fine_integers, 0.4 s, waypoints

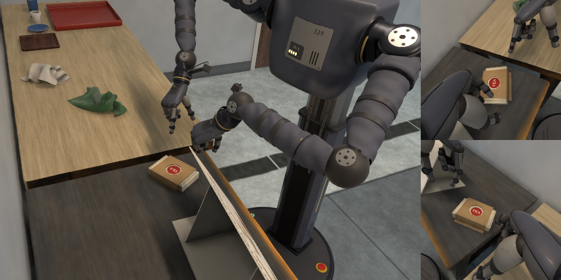R 296 -301 889, -4 34 -94, 98 18 3, 71, tips 15 -12 123, 15 106 124, 6 44 74, -10 40 66, -22 39 60. L 354 -121 921, -23 -5 -97, -62 78 11, 17, tips 15 -24 125, 15 -70 125, 6 -44 74, -10 -40 66, -22 -39 60. Camera 1034 526 1639, -59 -55 -59, -72 69 7
29568,-30086,88866,-18303,-22115,-3550,7141,1503,-1180,12311,1502,10567,12367,609,4356,7401,-979,4021,6608,-2160,3901,5978,35381,-12086,92074,9668,-27363,-446,1746,1483,-2434,12477,1530,-6963,12525,629,-4396,7434,-962,-3985,6607,-2157,-3893,5994

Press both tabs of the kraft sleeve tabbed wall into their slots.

29633,-30108,88747,-18297,-22113,-3553,7168,1507,-1194,12328,1485,10590,12356,610,4357,7411,-980,4023,6615,-2141,3902,5986,35330,-11887,92292,9639,-27350,-506,1774,1469,-2462,12474,1510,-6973,12521,622,-4393,7441,-965,-3977,6604,-2141,-3895,6002
